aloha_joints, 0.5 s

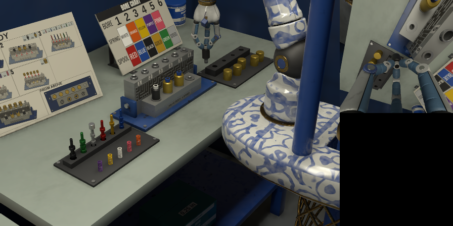R joints 13 24 -12 105 6 51 -28, 471 -173 149, 0 -1 -100, 100 1 0, 11, tips 0 -12 147, 13 8 147, -11 6 146. Torso joints 541. Base. Camera -531 1280 938, 54 -67 -52, -78 -62 -1
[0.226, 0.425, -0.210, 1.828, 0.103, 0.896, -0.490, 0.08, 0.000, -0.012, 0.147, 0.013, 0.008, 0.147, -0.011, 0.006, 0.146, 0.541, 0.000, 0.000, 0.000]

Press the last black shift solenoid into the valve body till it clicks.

[0.054, 0.346, -0.172, 1.941, 0.075, 0.865, -0.273, 0.00, 0.000, -0.002, 0.142, -0.002, -0.002, 0.138, 0.002, 0.000, 0.138, 0.542, 0.000, 0.000, 0.000]
